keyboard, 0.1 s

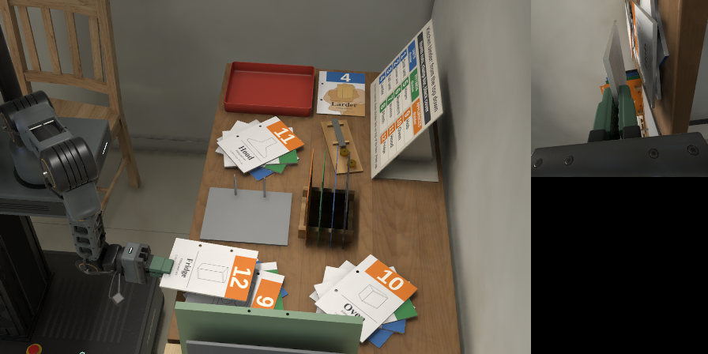R -234 1401 1025, 98 1 -18, -1 100 0, 4. Base. Camera 1464, 0 73 69, 100 0 0

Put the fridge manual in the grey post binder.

> d8 r12 w15 x4
